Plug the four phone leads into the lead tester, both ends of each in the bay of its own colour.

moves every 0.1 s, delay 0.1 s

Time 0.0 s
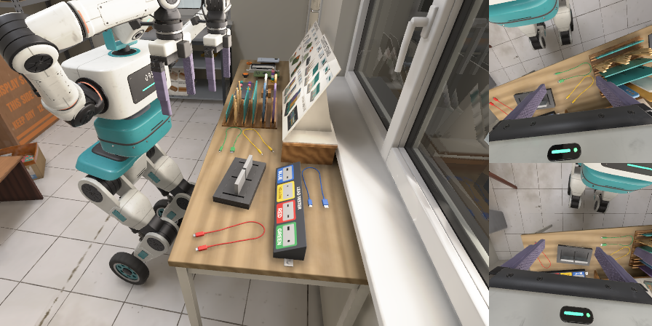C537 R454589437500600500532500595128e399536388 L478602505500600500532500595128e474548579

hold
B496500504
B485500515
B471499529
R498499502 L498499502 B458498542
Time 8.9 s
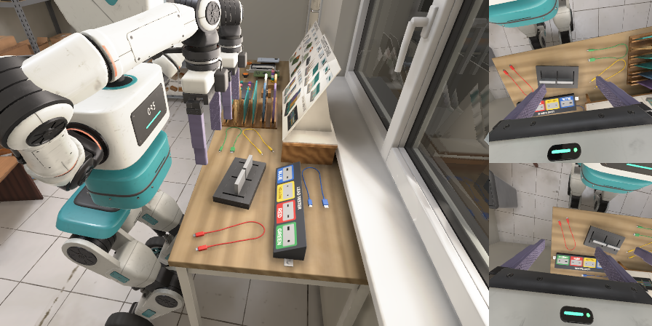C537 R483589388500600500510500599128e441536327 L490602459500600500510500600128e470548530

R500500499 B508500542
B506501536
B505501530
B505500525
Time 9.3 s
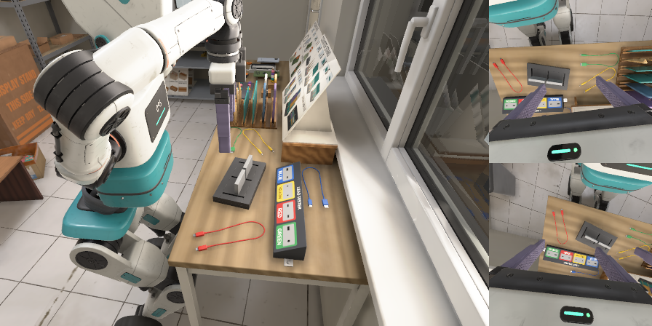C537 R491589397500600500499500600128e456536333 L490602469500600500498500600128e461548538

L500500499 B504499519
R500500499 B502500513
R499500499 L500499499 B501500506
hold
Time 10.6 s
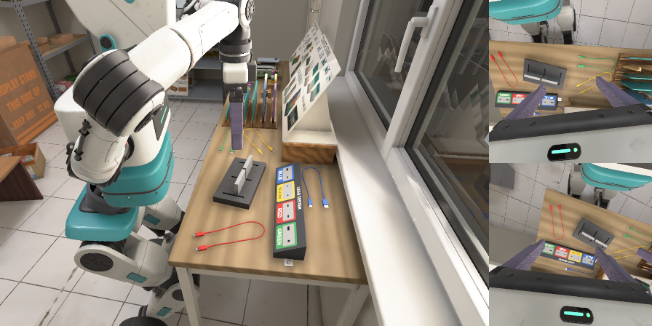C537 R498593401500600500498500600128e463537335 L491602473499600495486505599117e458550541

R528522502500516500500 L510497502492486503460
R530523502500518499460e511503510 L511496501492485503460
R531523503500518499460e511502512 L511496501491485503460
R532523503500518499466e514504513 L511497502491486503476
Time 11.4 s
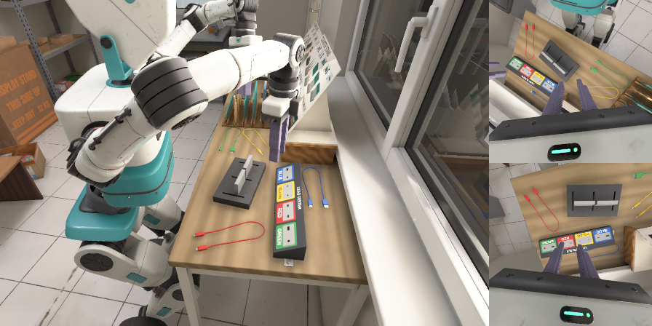C537 R525613404500600500551501586033e477543347 L501599474498594467443526578032e454557549

R533523503500518499500 L511497502491485503500e491505509
R532523503501518499500 L510497502492486503500
R531523503501518499500 L511496502492486502500
R530523503500518499500e518520515 L511496502491485503500
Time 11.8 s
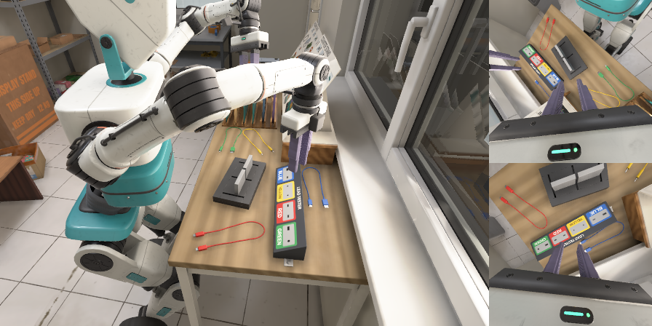C537 R540624405500600500573500568033e484549355 L506597475503589455426532559032e450560553

R529523503500518499500 L511497502491485503500
R528523502500518499500 L511497502491485503500
R525523502500518499500 L510497502491485503500
R523523502500518499500 L511497502491486503500
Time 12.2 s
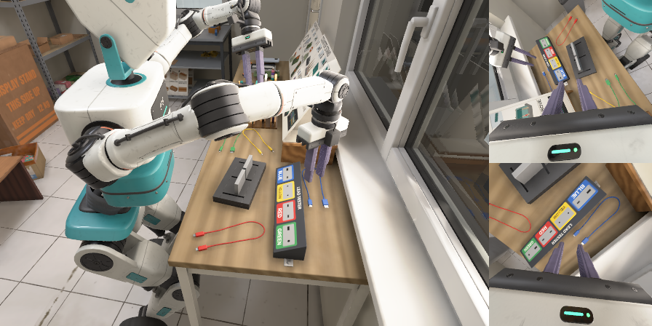C537 R552634406500600500589500545033e491559363 L511596476510582444413535535032e447563557

R521523502500518499500e512524514 L511497502491486503500
R519523502500519500500e510526513 L511496502491485503500
R516524502500518500500 L511496502492485503500
R513523501500518499500 L511496502492485502500
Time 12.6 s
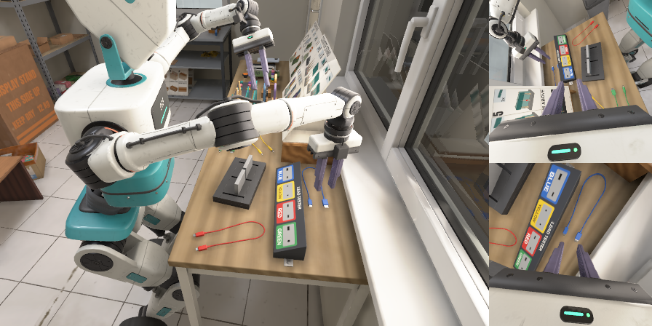C537 R560645407499600500598501518033e496570370 L516594477520575437406534510032e443567560

R510523501500516499500 L510497501491486502500
R507521501500514499500 L509497501492487503500
R504516500500508499500 L508498502494490502500
R502510500e502509498 L505498501496494501500
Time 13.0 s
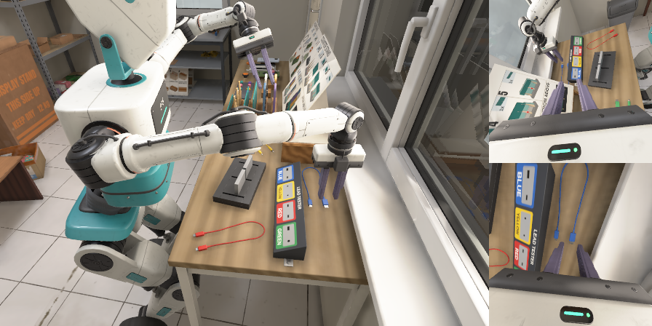C537 R564654407500600500600500498033e498576373 L520593478530568434405530488032e440569562

R501505500 L502499500498497501500
L500500500
hold
hold
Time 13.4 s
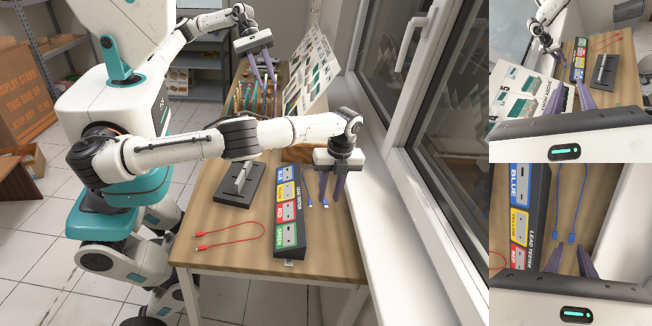C537 R564655407500600500600500498033e498578372 L520593478532567433406529485032e439570563

R500504500
R500509500500501500500
R500515501
R501518501500501500500
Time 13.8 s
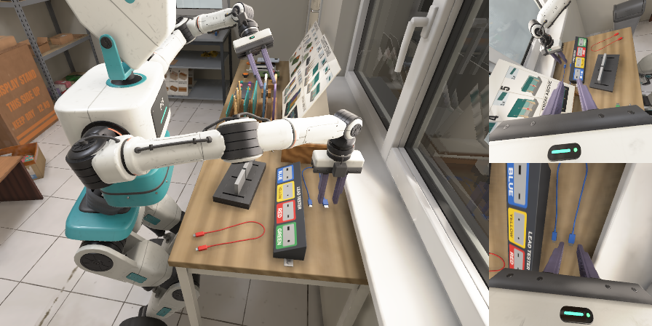C537 R564659407500600500600500497033e498580372 L520593478532567433406529485032e439570563

R500516501
R500511501
hold
R500501500
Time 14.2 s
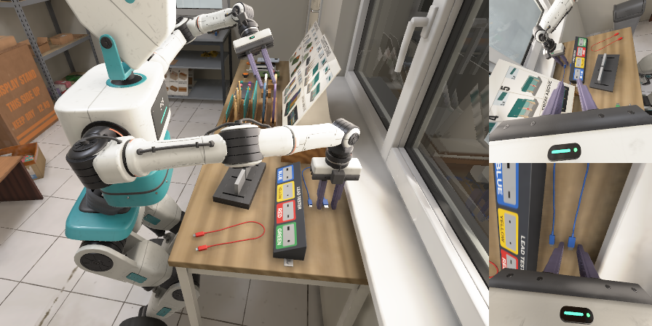C537 R564664408500600500600500496033e499582373 L520593478532567433406529485032e439570563

R500500500500500500467
hold
hold
hold
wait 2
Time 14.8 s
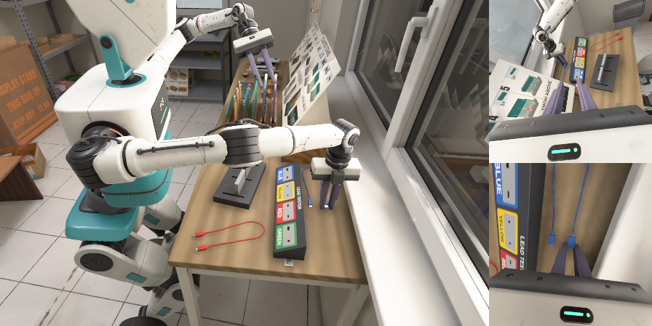C537 R564664408500600500600500496016e499582373 L520593478532567433406529485032e439570563

R500499500 L501501500
R500492500 L502503496
R500484500500499500500 L504508492500499500500
R498473502502493501500 L507514484497495501500e503497498
R496464504504487502500 L511519475495490501500
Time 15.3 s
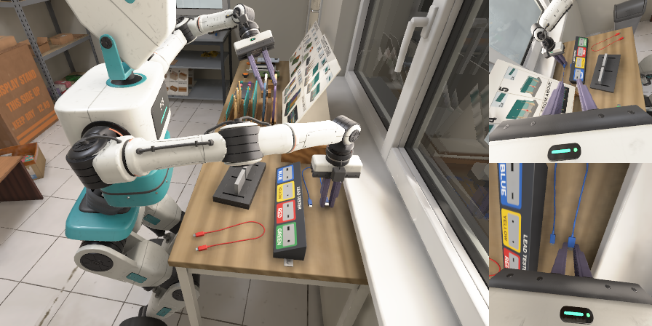C537 R564659408500600500600500498016e498579372 L522595475533567433406529483032e440569562

R494465507504484502500 L513522470494488502500
R493471509504483502500 L514523469493488502500
R491478512505483503500 L514522468492487502500
R489485514505483503500 L514522467493487502500
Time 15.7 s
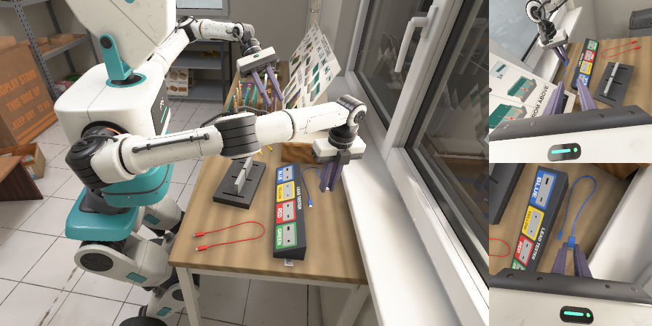C537 R561644411496600507597502523016e497574372 L528605462542562434410523464032e446567559

R489492514504484502500 L513521469493487502500e519477479
R489496514504485502500 L513520472493488502500e518470474
R489499514504487502500 L511518476494489502500e518475474
R490503513504488502500 L508518479495491502500e520493481
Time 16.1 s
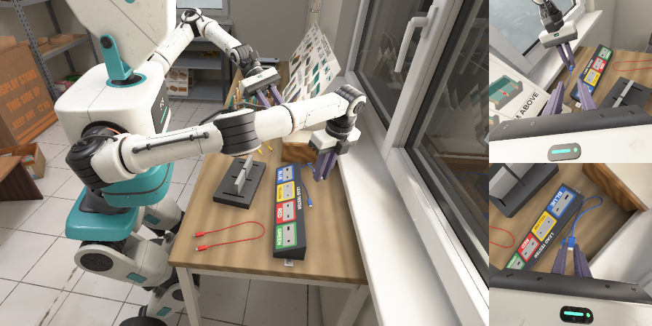C537 R556641418491599512589503546016e497574373 L534614449553557437418516446032e455556548

R490504512503488502500 L507518480495492501500e524517491
R489506513503487502500 L509521480494490502500e530540496
R488509515504485502500 L512526480493488502500
R488510516505484502500 L512529482493487502500
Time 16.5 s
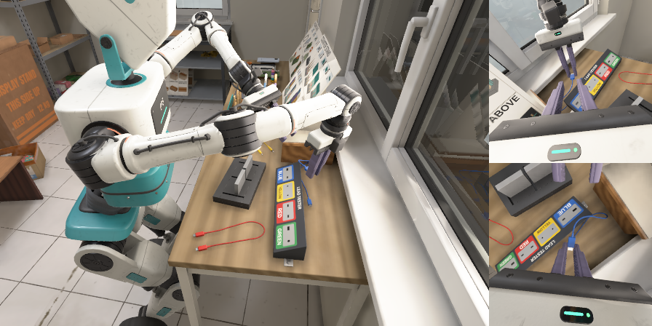C537 R551643423485598514578502563016e498576374 L537624440560554440426508433032e468570545

R489510514505484502500 L511530485493488501500
R491508511503489502500 L508527490495491500500
R494506507501495501500 L505520495497496500500e508521494
R496503504 L502511498499499500500
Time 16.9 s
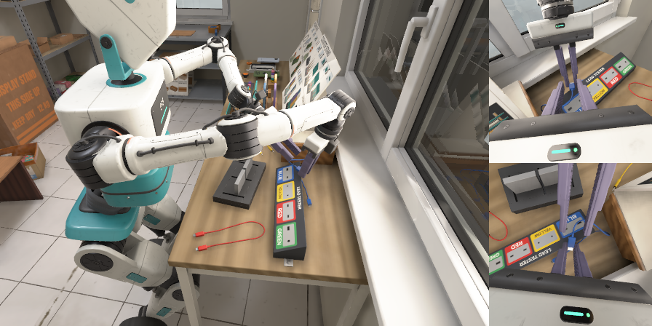C537 R547647429480597516564501577016e498579376 L541636434567550446437501423032e475586540

R499501501
hold
L500500500
hold
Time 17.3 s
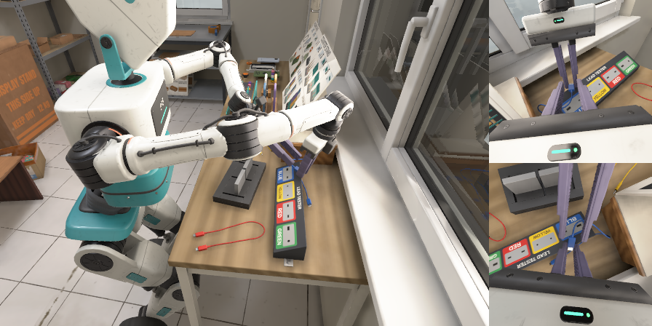C537 R546648429480597516563500578016e498579376 L542638433567550446437500422032e476586540

hold
R500500500500499500500
hold
hold
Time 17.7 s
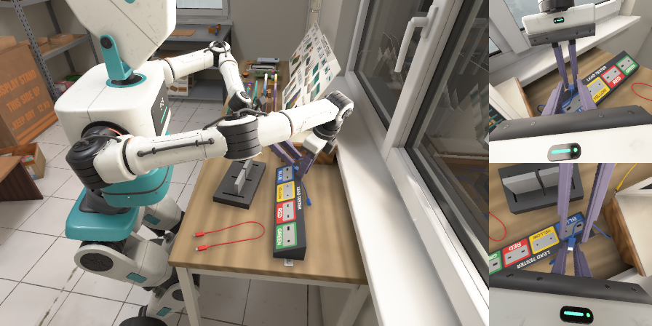C537 R546648429479597516563500578016e498579376 L542638433567550446437500422032e476586540

hold
hold
hold
hold
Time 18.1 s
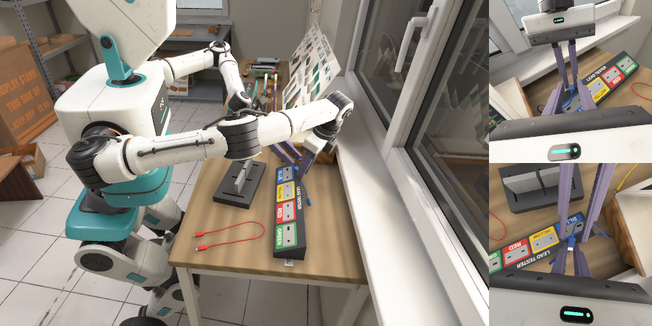C537 R546648429479597516562500578016e498579377 L542638433567550446437500422032e476586540

hold
hold
hold
hold
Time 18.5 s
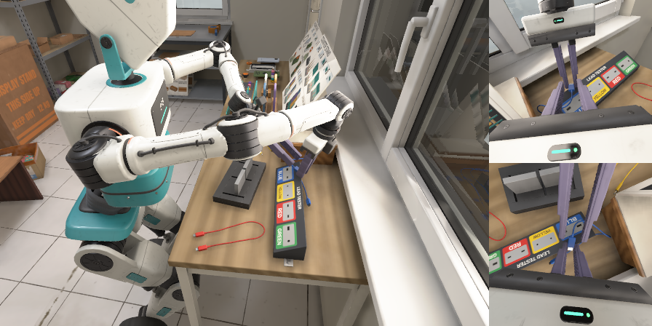C537 R546648429479597516562500578016e498579377 L542638433567550446437500422032e476586540

hold
hold
hold
hold
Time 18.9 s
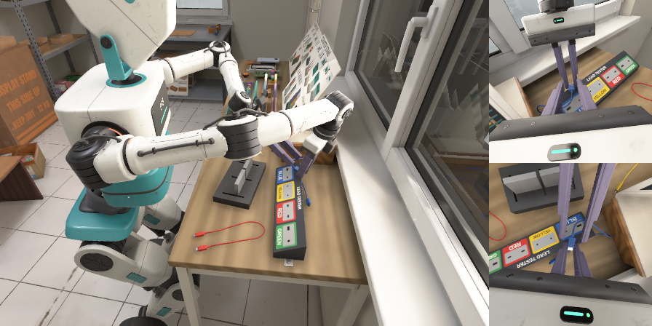C537 R546648429479597516562500578016e498579376 L542638433567550446437500422032e476586540

hold
hold
hold
hold
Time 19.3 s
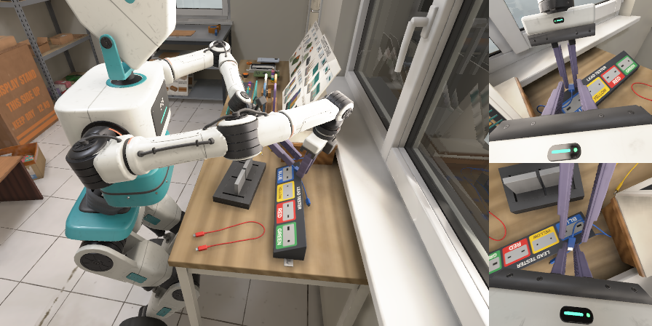C537 R546648429479597516562500578016e498579376 L542638433567550446437500422032e476586540

hold
hold
hold
hold
